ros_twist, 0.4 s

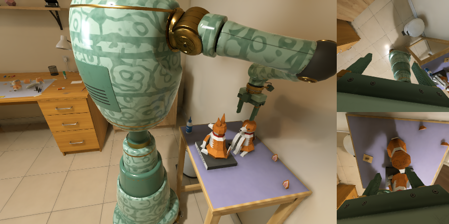R 312 -420 202, -3 1 -100, -46 -89 0, 67. L 454 242 365, 0 0 -100, 0 -100 0, 110. Base. Camera -434 -483 606, 70 48 -53, 58 -81 3

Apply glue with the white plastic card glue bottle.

right_twist: {linear: {x: -0.005, y: 0.205, z: -0.037}, angular: {x: 0.19, y: 0.64, z: 0.16}}
right_gripper: {position: 0.067}
left_twist: {linear: {x: 0.000, y: 0.000, z: 0.000}, angular: {x: 0.00, y: 0.00, z: 0.00}}
left_gripper: {position: 0.110}
cmd_vel: {linear: {x: 0.000, y: 0.000}, angular: {z: 0.000}}
